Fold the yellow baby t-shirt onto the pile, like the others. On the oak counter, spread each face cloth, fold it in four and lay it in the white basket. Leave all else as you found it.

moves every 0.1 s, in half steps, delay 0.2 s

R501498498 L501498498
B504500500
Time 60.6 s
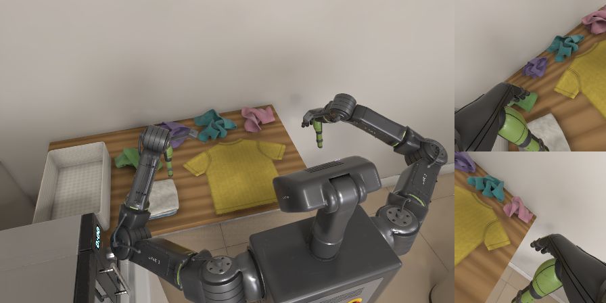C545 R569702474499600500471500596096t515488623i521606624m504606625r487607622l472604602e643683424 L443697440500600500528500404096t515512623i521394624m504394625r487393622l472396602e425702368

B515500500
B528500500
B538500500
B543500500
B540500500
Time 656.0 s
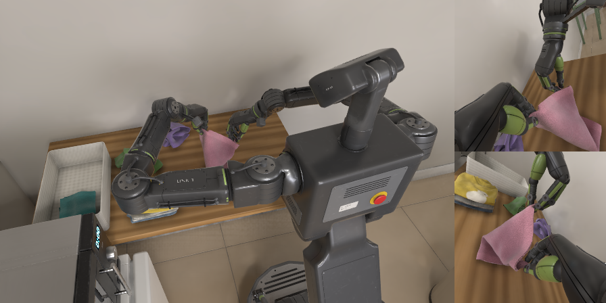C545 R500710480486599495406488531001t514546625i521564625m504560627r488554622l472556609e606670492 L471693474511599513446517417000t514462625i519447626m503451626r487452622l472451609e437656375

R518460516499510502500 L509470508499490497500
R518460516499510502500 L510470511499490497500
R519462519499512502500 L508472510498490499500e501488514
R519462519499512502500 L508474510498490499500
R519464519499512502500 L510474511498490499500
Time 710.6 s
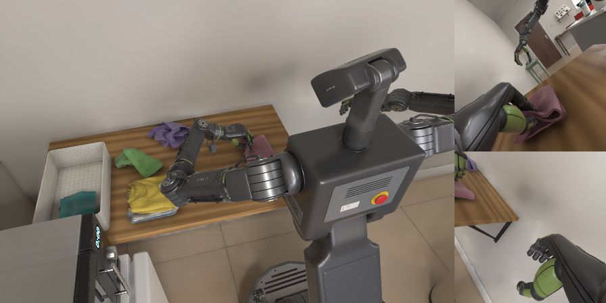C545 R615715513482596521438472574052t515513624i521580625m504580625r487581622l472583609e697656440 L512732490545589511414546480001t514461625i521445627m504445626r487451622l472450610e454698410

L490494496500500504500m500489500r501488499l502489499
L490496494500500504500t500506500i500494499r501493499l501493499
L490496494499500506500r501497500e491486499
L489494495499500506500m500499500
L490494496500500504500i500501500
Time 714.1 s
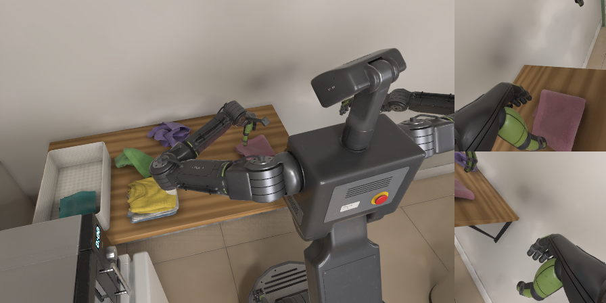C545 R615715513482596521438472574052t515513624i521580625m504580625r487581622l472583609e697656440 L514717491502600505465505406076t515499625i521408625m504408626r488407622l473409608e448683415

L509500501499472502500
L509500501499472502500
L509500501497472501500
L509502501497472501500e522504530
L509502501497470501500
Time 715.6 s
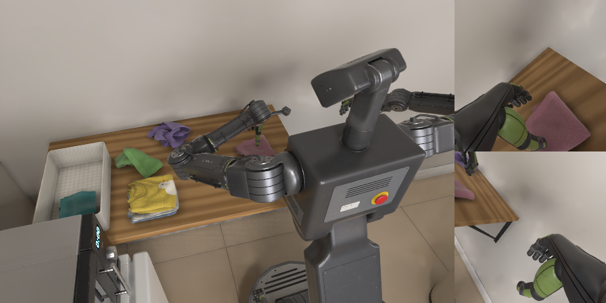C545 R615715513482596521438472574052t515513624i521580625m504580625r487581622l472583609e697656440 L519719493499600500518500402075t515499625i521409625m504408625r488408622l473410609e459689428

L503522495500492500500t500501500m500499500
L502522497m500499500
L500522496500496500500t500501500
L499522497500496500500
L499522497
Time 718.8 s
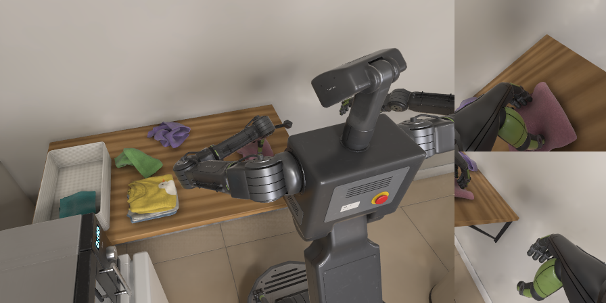C545 R615715513482596521438472574052t515513624i521580625m504580625r487581622l472583609e697656440 L520734492499600500525501403066t515494624i521413625m504413625r488412622l473418611e462696425

Lt500494500i500505500m500505500r500505500l499492498
Li500505500m500505500r500505500
Lt500495500i500505500m500505500r500505500
Lt500495500i500505500m500505500r500505500
Li500505500m500505500r500505500
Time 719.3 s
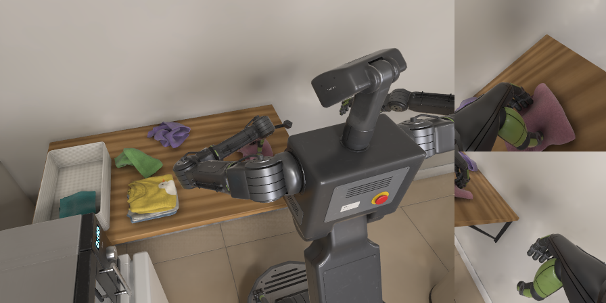C545 R615715513482596521438472574052t515513624i521580625m504580625r487581622l472583609e697656440 L520734492499600500525501403054t515488624i521419625m504419625r488419622l472411609e462696425

Lt500495500i500505500m500505500r500505500
Li500505500m500504500r500505500
Lt500496500i500505500m500504500r500506500
Lt500501500i500505500m500504500r500506500
Li500505500m500504500r500506500
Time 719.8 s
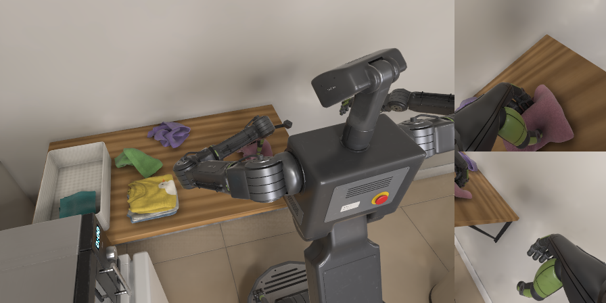C545 R615715513482596521438472574052t515513624i521580625m504580625r487581622l472583609e697656440 L520734492499600500525501403045t515485624i521425625m504425625r488426622l472410609e462696425

Li500505500m500504500r500506500
Li500506500m500504500r500506500
Li500506500m500504500r500506499
Li500507499m500501500r500506499
Li500507499m500499500r500506500
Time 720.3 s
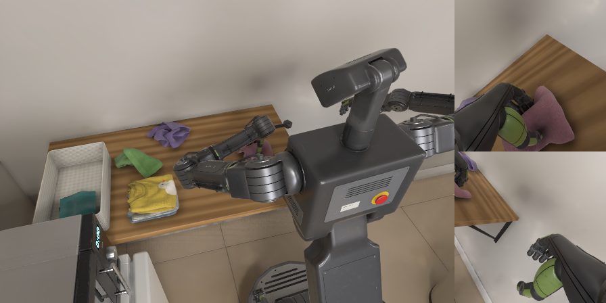C545 R615715513482596521438472574052t515513624i521580625m504580625r487581622l472583609e697656440 L520734492499600500525501403041t514486624i521430626m504430625r488435622l472410609e462696425

Li500507499r500505500
Li500506500r500506500
Li500506500m500498501r500506499
Li500507500r500507499
Li500508499r500507499
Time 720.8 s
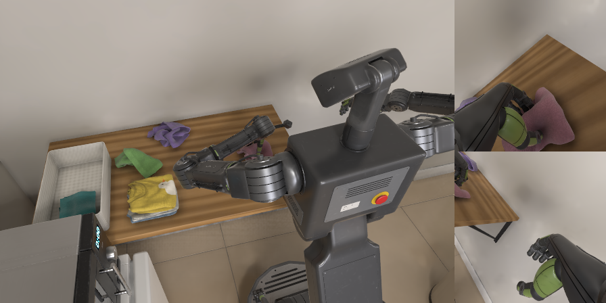C545 R615715513482596521438472574052t515513624i521580625m504580625r487581622l472583609e697656440 L520734492499600500525501403038t514487624i521436626m504432625r488442622l472410609e462696425

Li500509499
Li500509499r500506500
Li500508499
Lt501493500i499505498m500502500r500495499
Lt501483498i499509496m500504499
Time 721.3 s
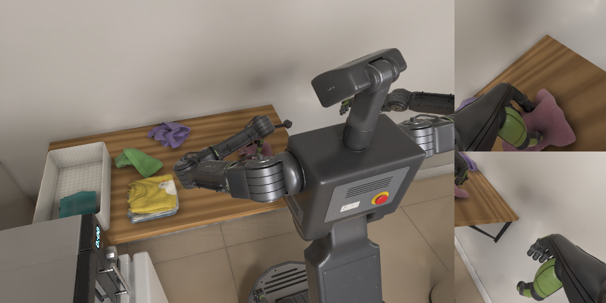C545 R615715513482596521438472574052t515513624i521580625m504580625r487581622l472583609e697656440 L520734492499600500525500403037t514488624i521443627m504430625r487449622l472410609e462696425

Lt502474496i499512495m500507498l501501500
Lt503473495i499514495m500507498r500499500
Lt503476495i499515495m500506499r500502500
Li498516494m500504499r500503500l500502500
Lt503478494i498517494m500504499r500504500
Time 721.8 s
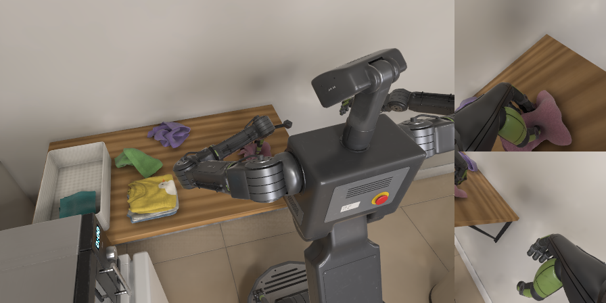C545 R615715513482596521438472574052t515513624i521580625m504580625r487581622l472583609e697656440 L520734491499600500525500403022t514479624i521446626m504436624r487444621l472411609e462696425

Lt503477494m500504499r500504500
Li499517493r500504500l500501500
Lt503475494i496516493m500504500r500505499l500502500
hold
L498506496500500500500r501505498
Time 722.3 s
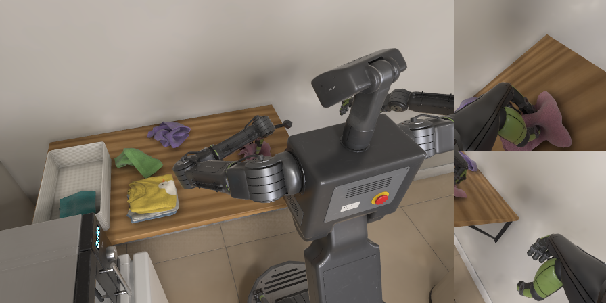C545 R615715513482596521438472574052t515513624i521580625m504580625r487581622l472583609e697656440 L520734492499600500525500403018t513478624i520449626m504441623r487447623l472414609e462696425

Lt503473493m500503499l500501500
Lm500503499r501505498l500502500
Lr501505498
hold
Ll500501500
Lm500503499
Ll500501500
Ll500502500
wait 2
Ll500502500
hold
Lm501503499
Ll501502500
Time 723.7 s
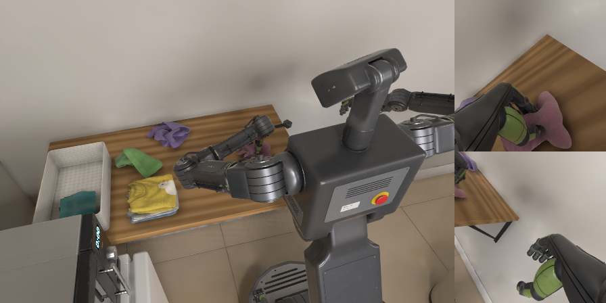C545 R615715513482596521438472574052t515513624i521580625m504580625r487581622l472583609e697656440 L520734492499600500525500403016t514478624i525450626m504443624r487448622l472421609e462696425

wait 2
Ll500501500
hold
Lm500504499l500501500
Ll500501500
Lt503472492
Ll500501500
L500496496l500501500e498492503
L500480496500498500500
L499468497m500504498l500501500
L498460499501496498500t503472492l500501500
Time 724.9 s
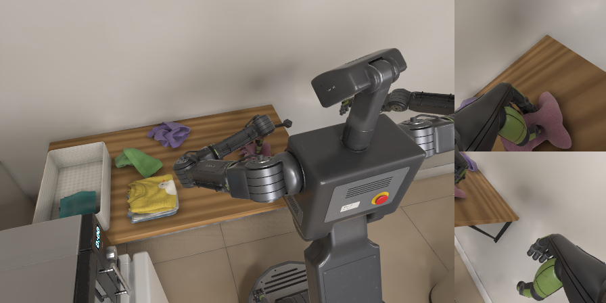C545 R615715513482596521438472574052t515513624i521580625m504580625r487581622l472583609e697656440 L520733491499600500526500403016t514478624i525450626m504444624r487449622l472424609e462696426

L497458498l500502500
L497460498500496500500
L494464499502492501500
L491466499500488500500l500502500
L487466499500488500500
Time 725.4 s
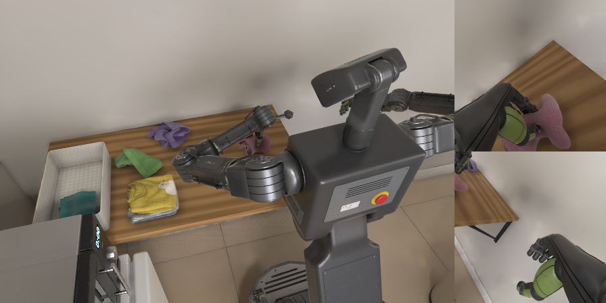C545 R615715513482596521438472574052t515513624i521580625m504580625r487581622l472583609e697656440 L520723492499600500530500404015t514478625i525450626m504444624r487449622l472426609e462692429

L482466498500486500500
L479468496500486500500l500501500
L474470496502486501500m500504499l500501500
L470470496502486501500l501502500
L468472495500486500500t504472492e484472499
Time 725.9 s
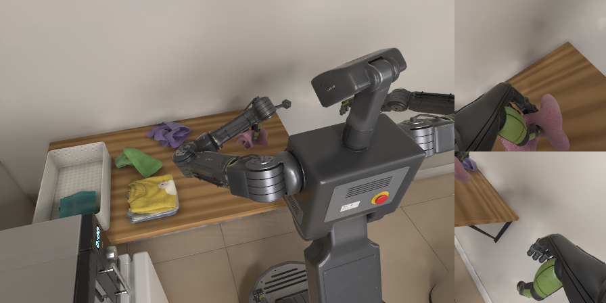C545 R615715513482596521438472574052t515513624i521580625m504580625r487581622l472583609e697656440 L516714492499600500541500409015t513478625i525450626m504444624r487449622l472428609e462689431

L465472495500486500500t504471492m500504498e478460498
L463474496500486500500l500501500e475458494
L470480496500490500500e481470493
Le492484498
L497496498500498500500l500501500
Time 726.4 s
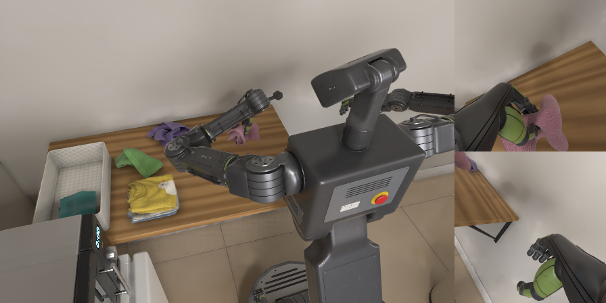C545 R615715513482596521438472574052t515513624i521580625m504580625r487581622l472583609e697656440 L507707491499600500553501415015t512477625i525450626m504445624r487449622l472430609e458681430

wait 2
Ll501501500
hold
Ll501501500
L484492495500498500500e489488491
L455482493500492500500l500501500e472468476
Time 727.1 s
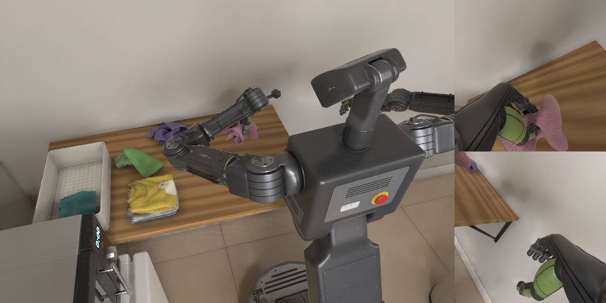C545 R615715513482596521438472574052t515513624i521580625m504580625r487581622l472583609e697656440 L506707491499600500554500416015t512477625i525450626m504445624r487449622l472431609e456679430

L434476492500486500500e466466467
L427476493501484498500
L428474491501484498500l501502500
L428474491500486500500
L430476492501486503500
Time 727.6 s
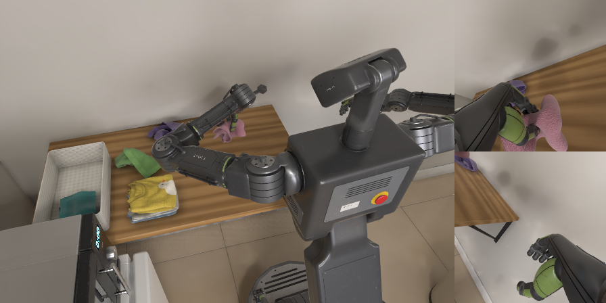C545 R615715513482596521438473574052t515513624i521580625m504580625r487581622l472583609e697656440 L492702490500600500562500422015t511477625i525450626m504445624r487449622l472431609e450673423

L431478490502484501500l500501500
L430478488500484500500
L430480488500486500500l500502500
L430482488500486500500
L431484486500484500500m500505498e484486465
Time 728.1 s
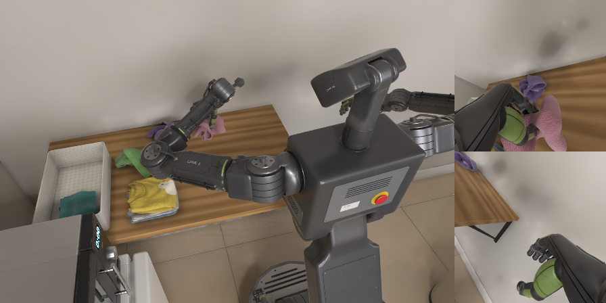C545 R615715513482596521438472574052t515513624i521580625m504580625r487581622l472583609e697656440 L472696488499600500573500431014t510477624i525450626m504445624r487448622l472433609e444670413

L432486484502484501500l501502500e486484466
L431488483502486501500
L432492481500486500500
L433492480502484501500l501502500
L433492480503484502500
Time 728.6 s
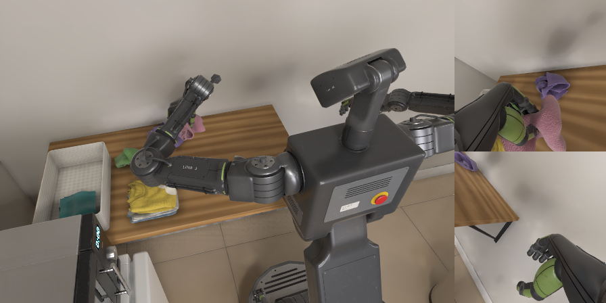C545 R615715513482596521438473574052t515513624i521580625m504580625r487581622l472583609e697656440 L453693485500600500581501442014t510477624i525450626m504445624r487448623l472436609e440666404

L433492480504482500500
L431494479504482500500l500502499
L431494479503484502500t508471492
L431494479503484502500
L433494480504482500500
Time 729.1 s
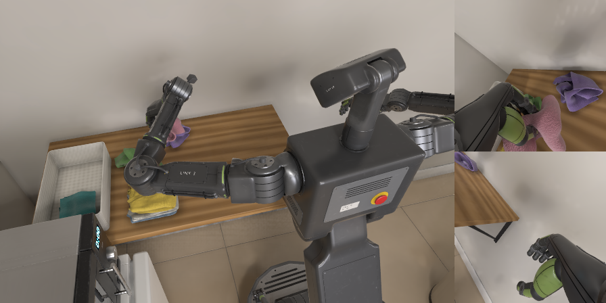C545 R615715513482596521438472574052t515513624i521580625m504580625r487581622l472583609e697656440 L434692480499600503589502455014t509477624i525451625m504445624r487448623l472439609e438665395

L432494477504482500500
L432494477504484500500
L432494477505484503500
L434494478505482503500
L432494477504482500500
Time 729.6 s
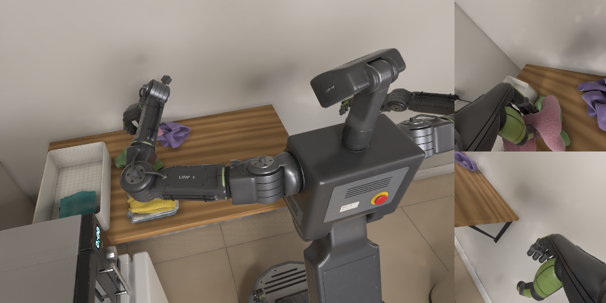C545 R615715513482596521438473574052t515513624i521580625m504580625r487581622l472583609e697656440 L416691475498600506595504468014t508476624i525451625m504445624r487448623l472439609e438664389

L434494478504482500500
L434496478503482502500
L434496478503484502500
L432496477504484500500
L432498477506484501500
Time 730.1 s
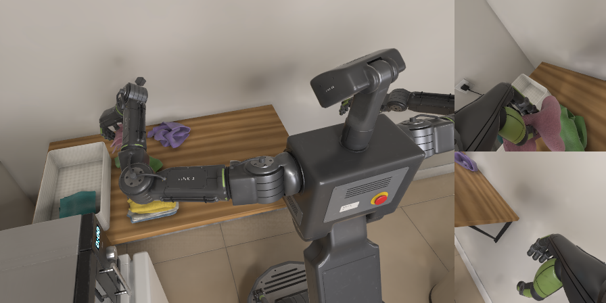C545 R615715513482596521438473574052t515513624i521580625m504580625r487581622l472583609e697656440 L395690469496599509599506486013t508476624i525451625m504445625r487448623l472439609e437663387

L430500476505484503500
L426500476505486503500
L422502473505486503500e501494514
L422506473505486503500
L427510474505486503500
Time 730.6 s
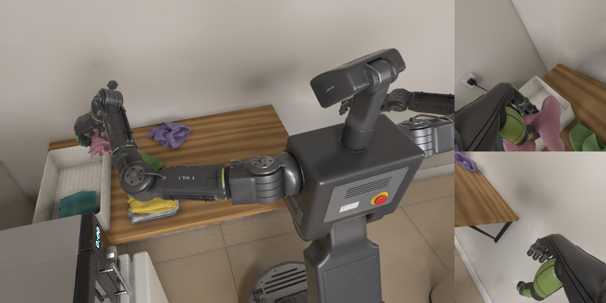C545 R615715513482596521438473574052t515513624i521580625m504580625r487581622l472583609e697656440 L375691463494599513600507500013t507476624i525451625m504444625r487447623l472439609e438664389

L432512477504486505500
L443514482506486506500
L454516483507486504500
L465526488505488503500
L476542493503492502500
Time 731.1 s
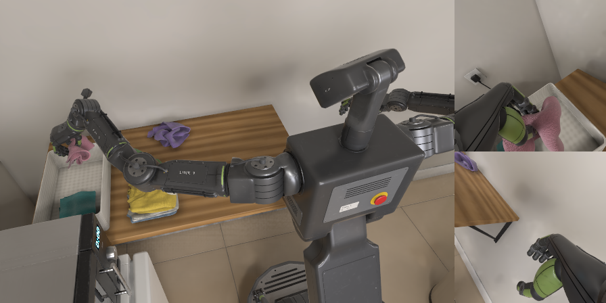C545 R615715513482596521438473574052t515513624i521580625m504580625r487581622l472583609e697656440 L355695457489598517599509513013t507476624i525451625m504444625r487447623l472439609e438663396

L483558494
L487570494502498501500
L489574495
L493572496502498501500
L498552496
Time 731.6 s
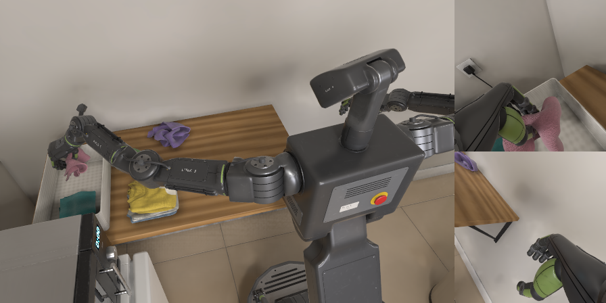C545 R615715513482596521438473574052t515513624i521580625m504580625r487581622l472583609e697656440 L349710455488597519598509518013t507476624i525451625m504444625r487447623l472439609e440667402

L499520497
hold
hold
hold
L502496497
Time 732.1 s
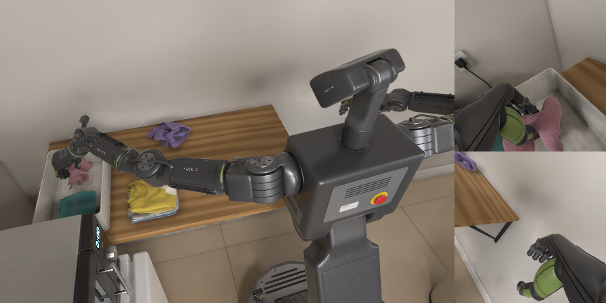C545 R615715513482596521438473574052t515513624i521580625m504580625r487581622l472583609e697656439 L348720455487597519598509518013t507476624i525451625m504444625r487447623l472439609e442670407

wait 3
L504504498
L504510498
L504512498
L504512498
L504512498
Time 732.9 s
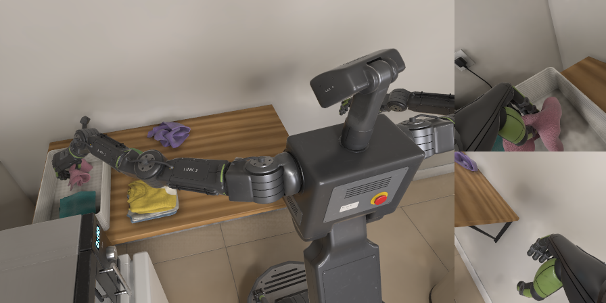C545 R615715513482596521438473574052t515513624i521580625m504580625r487581622l472583609e697656440 L348721455487597519598509518013t507476624i525451625m504444625r487447623l472439609e442671406

L504510498
L506510501
L507510504
L509510505
L509510505
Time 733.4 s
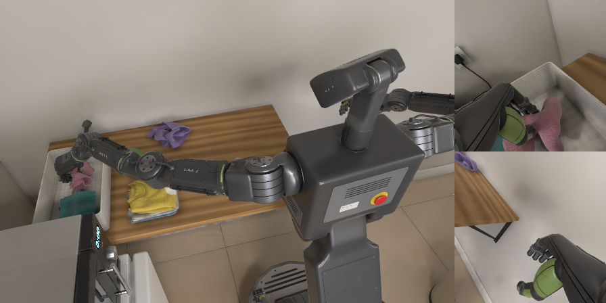C545 R615715513482596521438473574052t515513624i521580625m504580625r487581622l472583609e697656440 L348725455487597519598509518013t507476624i525451625m504444625r487447623l472439609e442673407

L509510505
L509508505
L509508505
L509508505
L511508505
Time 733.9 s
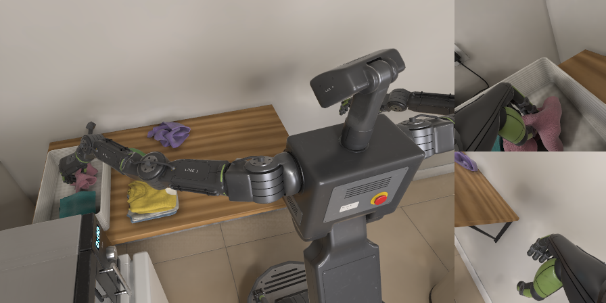C545 R615715513482596521438473574052t515513624i521580625m504580625r487581622l472583609e697656440 L350729457487597519598509518013t507476624i525451625m504444625r487447623l472439609e443675408

L511508505
L506506501
hold
hold
Li494513494r501505498l500499501
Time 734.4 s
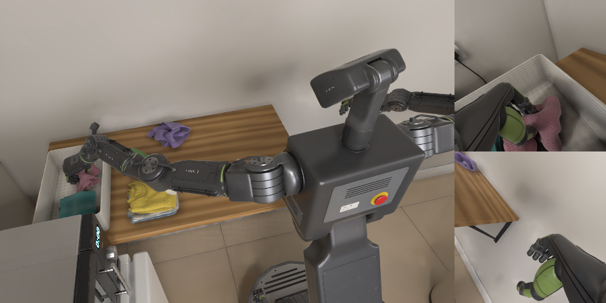C545 R615715513482596521438472574052t515513624i521580625m504580625r487581622l472583609e697656440 L352731458487597519598509518013t507476624i525451625m504444625r487447623l472439609e443676408

Lt509483497i496502499m500496501r500495500l500494502
Lt508505501i500480503m500482502r500481501l499480502
Lt509520501i503462501m501469501r500465499l500473499
Lt507523500i500469499r501469498l500480498
Lt503521498i499480496m501482498r501482498l502491498
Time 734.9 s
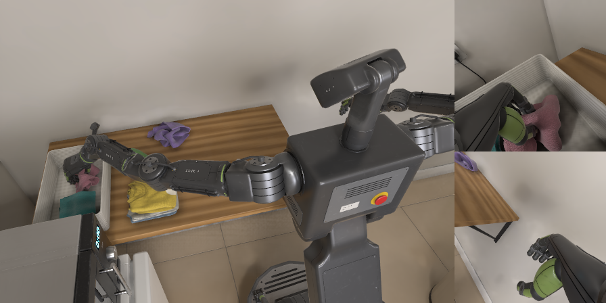C545 R615715513482596521438473574052t515513624i521580625m504580625r487581622l472583609e697656440 L352731459487597519598509518020t509476624i521443627m503438626r487440623l471430611e443676408

Lt502514498i499491498m500492499r501493499l501496499
Lt501509498i500496499m500497500l501496499
Lt500505499i500499500r500499500
Lt499501500
L503498499t499498500
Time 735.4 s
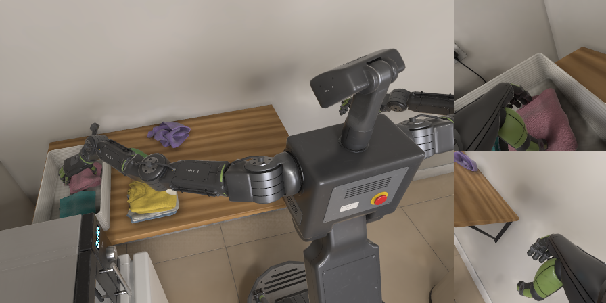C545 R615715513482596521438473574052t515513624i521580625m504580625r487581622l472583609e697656440 L352732458487597519598509519078t517502624i521409625m504409625r488409622l472409609e443676408

Lt499497501
Lt499496501
Lt499496501
Lt499496501i500501500r500504500l499502501
Lt499492501i500504500m500502500r500506500l500505501
Lt500489501i500505501
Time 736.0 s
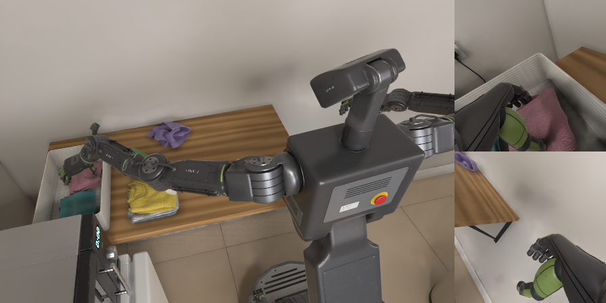C545 R615715513482596521438473574052t515513624i521580625m504580625r487581622l472583609e697656440 L352732459487597519598509519077t516502624i521409625m504409626r488409622l473408608e444676408

L503498499i500504500r500503500l500502500
Lt500496500m500502500r500503500l500501500
Lm500502500r500503500l500502500
L502498497i500501500m500503500r500504500l500503500
Ll500503500
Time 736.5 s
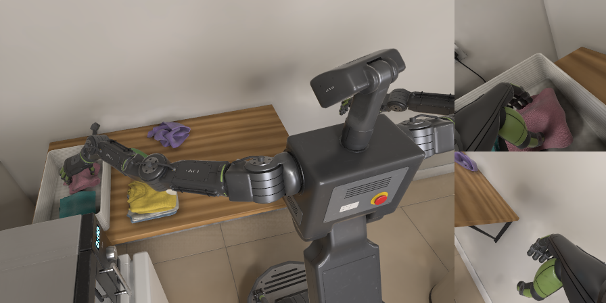C545 R615715513482596521438473574052t515513624i521580625m504580625r487581622l472583609e697656440 L352732459487597519598509519063t516491625i521415625m504411626r488415622l473413609e444676408

Lt499500500r500503500
Lm500501500l500502500
L503500499
Lt499501500
hold
hold
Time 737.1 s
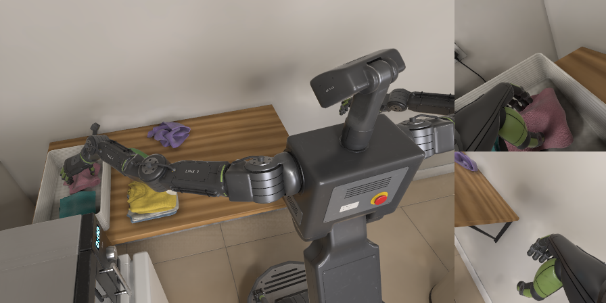C545 R615715513482596521438473574052t515513624i521580625m504580625r487581622l472583609e697656440 L352732459487597519598509519061t516491625i521416625m504414626r488420622l473418609e443676407

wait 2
L501482498
L501464498
L500458496
L502458497t500505500i500494500m500495500r500489500l500489499
L502458497e490476489
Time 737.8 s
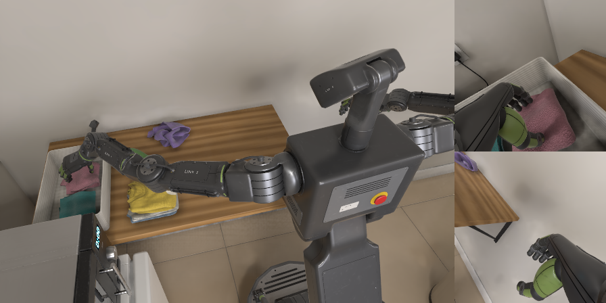C545 R615715513482596521438473574052t515513624i521580625m504580625r487581622l472583609e697656440 L352728459487597519598509519062t515492625i521416625m504415626r488420622l473419609e443675406

L504458498498500499500i500495500e494478494
L506460494497500498500l500498499
L508462495497500498500
L507460493497500498500
L511460490497500498500
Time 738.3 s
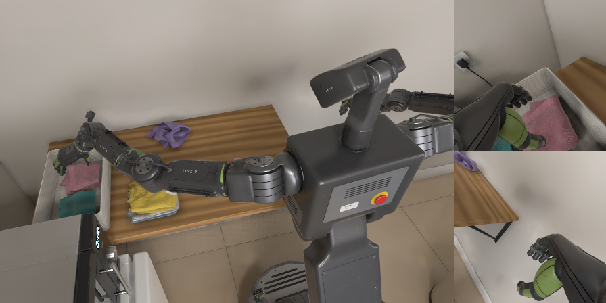C545 R615715513482596521438473574052t515513624i521580625m504580625r487581622l472583609e697656440 L353717458488598517598509519072t515497625i521409626m504410626r488409622l473409609e441671403

L512460488497500498500
L515462488497500498500
L516462486497500498500
L515466488497500498500
L510478492
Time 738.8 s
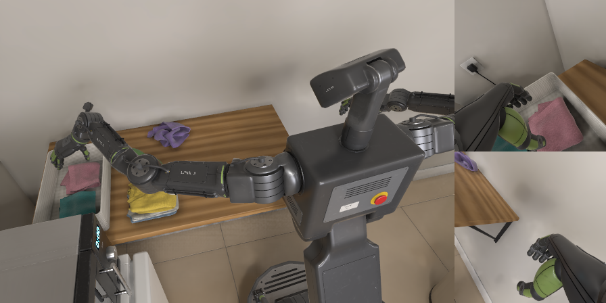C545 R615715513482596521438473574052t515513624i521580625m504580625r487581622l472583609e697656440 L355707455490599514598507519072t515497625i521409626m504410626r488409622l473410609e439667398

hold
L503496499
hold
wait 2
L504496498
hold
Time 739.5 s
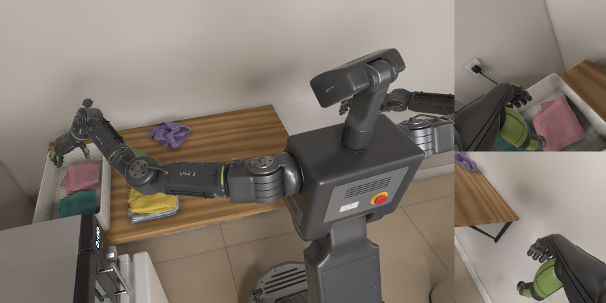C545 R615715513482596521438473574052t515513624i521580625m504580625r487581622l472583609e697656440 L357704454491599513598507518072t515497625i521409626m504410626r488409622l473410609e439666396

L503496499
hold
hold
hold
R476490493500498500500t500506500i500495500m500495500r500495500l500495500 L529480511497512501500t500491500i500511500m500512500r500511500l499511500
R449484487500496500500 L555464522497524501500
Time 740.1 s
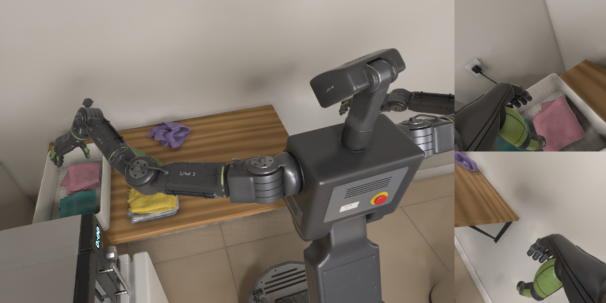C545 R615715513482596521438473574052t515513624i521580625m504580625r487581622l472583609e697656440 L357703454491599513598507518072t515497625i521409626m504410626r488409622l473410609e439666396

R440482487500496500500t500505500i500495500m500495500r500495500l500495500 L564460523496528500500t500491500i500511500m500512500r500512500l500510500
R442484488502496501500t500504500i500496500m500497500r500496500l500496500 L563464524496530500500t500492500i500510500r500505500
R442484488502496501500t500504499i500498500m500499500 L561472526496530500500t500491500i500505500m500506500r500505500l500504500
R440484487500494500500t500502500i500498500m500499500 L561480523496528500500t500501499m500502499r500505500
R441484489t500506499i500497500m500498500 L561488523497528501500t501493498i500506499m500505499r500504500e499490476
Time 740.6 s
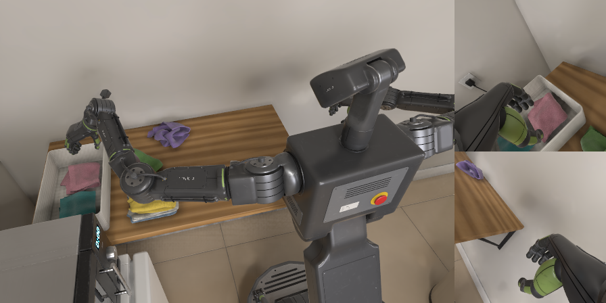C545 R601712510481596521436472571039t515520625i521574625m504574625r487574622l472576609e694661447 L371695461493599511600508495045t515485625i521425626m504424626r488423622l473422610e438665388

R439486488500496500500t500499500i500501500m500500501 L560494525497530501500t500496499i500503499m500501499
R440488487502494501500t500499500i500500501m500499500 L558496524497530501500t501488498i500506499m500503499
R442488488 L559500522499528502500t500499500i500499500m499500500
R442488488502496501500i500499500 L557502521499528502500t499502501i500497501m500499501
R442490488501492503500e456518546 L557504521499530502500
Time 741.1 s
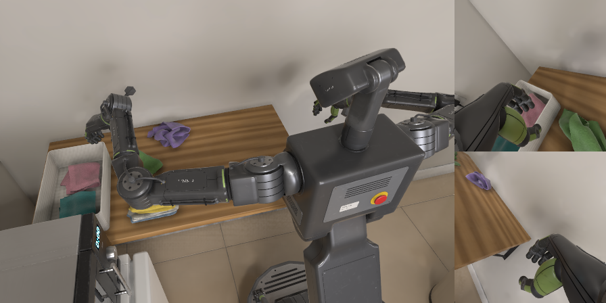C545 R583708507481596520432472568036t515522624i521573626m504573625r487573622l472575609e685668460 L387694468494599510594508468030t516475623i521431625m504429624r488427622l472425609e437663383

R441492489502492504500e455516543 L559504522499528502500
R441492489502492504500m500501500 L556504523499528502500
R441492489504492505500 L555506522499528502500
R442492488504492505500 L555508522498528503500
R442492488504492505500 L552506522498530503500
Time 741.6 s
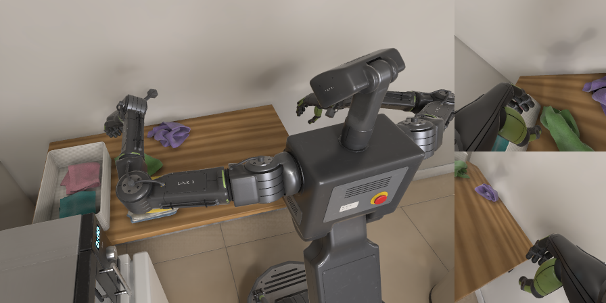C545 R566706504477595520429470563036t515522624i521572625m504572625r487573622l472575609e673674473 L403696474495599510582510444036t515479624i521427626m504428625r488427622l472425609e437663380

R441492489502492504500 L552506522499530502500
R441494489502492504500 L550508521501528503500
R441494489504490505500 L547510522501528503500
R441494489504490505500e448508524 L545512523502530501500
R442494491504492505500 L543514522502528501500
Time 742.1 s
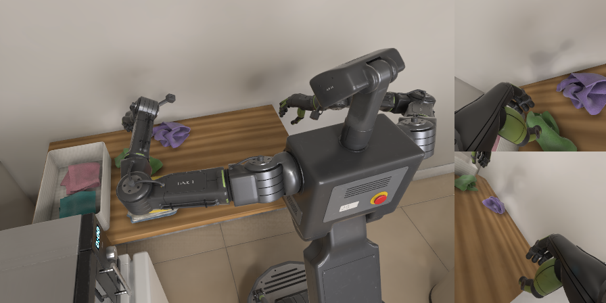C545 R549705501472594520425465556036t515522624i521572625m504573625r487573622l472575609e659680481 L416699480494599510563512423036t515479624i521427626m504428625r488427622l472425609e437664380

R441494489504492505500 L543516522501528503500
R440496491502492504500 L543518522501528503500
R441498492502492504500 L540520522501528503500
R446498493504492505500 L536518522501528503500
R466498493 L523508512502516501500e500500507
